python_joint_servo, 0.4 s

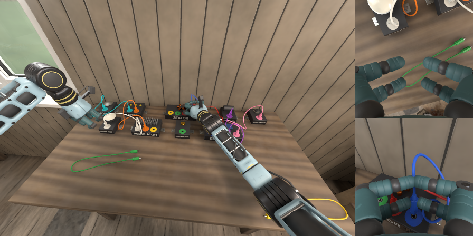R joints 42 8 -40 66 6 -19 115, 734 -16 87, 90 40 -19, 41 -91 1, 0, tips 19 -4 106, 19 5 107, -19 11 106, -19 -11 106. L joints 59 71 -43 102 83 -98 95, 484 377 147, 17 -6 -98, -35 -94 0, 22, tips 19 19 109, 19 -19 109, -19 -19 109, -19 19 109. Torso joints 641. Base. Camera 137 9 527, 73 6 -68, 8 -100 0
right.servo_j([0.732, 0.138, -0.700, 1.159, 0.106, -0.331, 2.000])
right.gripper.move(0.000)
right.move_thumb(0.019, -0.004, 0.106)
right.move_index(0.019, 0.005, 0.107)
right.move_middle(-0.019, 0.011, 0.106)
right.move_ring(-0.019, -0.011, 0.106)
left.servo_j([1.031, 1.246, -0.759, 1.779, 1.445, -1.712, 1.657])
left.gripper.move(0.022)
left.move_thumb(0.019, 0.019, 0.109)
left.move_index(0.019, -0.019, 0.109)
left.move_middle(-0.019, -0.019, 0.109)
left.move_ring(-0.019, 0.019, 0.109)
torso.move(0.641)
base.move(0.000, 0.000, 0.000)

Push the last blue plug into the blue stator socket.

right.servo_j([0.724, 0.119, -0.692, 1.114, 0.083, -0.291, 1.994])
right.move_thumb(0.019, 0.009, 0.094)
right.move_index(0.019, -0.014, 0.085)
right.move_middle(-0.019, -0.010, 0.086)
right.move_ring(-0.019, 0.009, 0.087)
left.move_thumb(0.019, 0.020, 0.109)
left.move_index(0.019, -0.020, 0.109)
